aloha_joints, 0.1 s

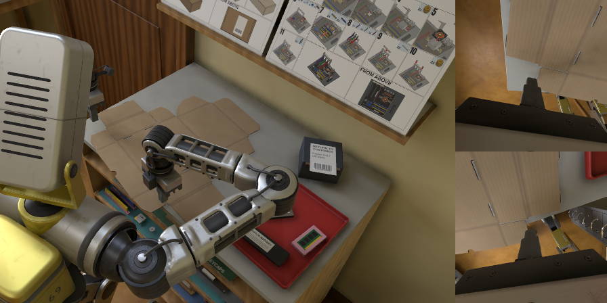R joints 100 31 -91 127 -81 88 -64, 300 -68 59, 1 0 -100, -34 -94 0, 0. L joints 111 60 -111 102 100 -85 17, 443 301 54, 0 0 -100, -38 -92 0, 0. Torso joints 296. Base. Camera -213 -483 929, 63 29 -72, 49 -87 7
[1.936, 1.040, -1.936, 1.772, 1.739, -1.488, 0.299, 0.00, 1.737, 0.533, -1.585, 2.224, -1.420, 1.539, -1.111, 0.00, 0.296, 0.000, 0.000, 0.000]

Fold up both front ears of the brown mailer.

[1.915, 1.040, -1.942, 1.777, 1.723, -1.464, 0.304, 0.00, 1.710, 0.564, -1.612, 2.286, -1.456, 1.517, -1.041, 0.00, 0.296, 0.000, 0.000, 0.000]
